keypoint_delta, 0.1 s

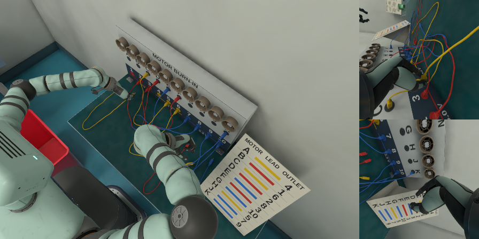R 64 772 257, 42 82 -39, 68 0 73, 12, tips 13 22 104, 13 57 105, 6 36 62. L -205 972 625, 38 82 43, -75 0 66, 1, tips 13 -30 104, 14 -49 105, 6 -37 54. Base. Camera 1075, 3 89 45, 100 -4 0

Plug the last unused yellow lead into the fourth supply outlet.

R501500500496501497502501504t500500500i500501500m500500500 L548502499502500497495500503t503480492i503521490m500499499 B500500500
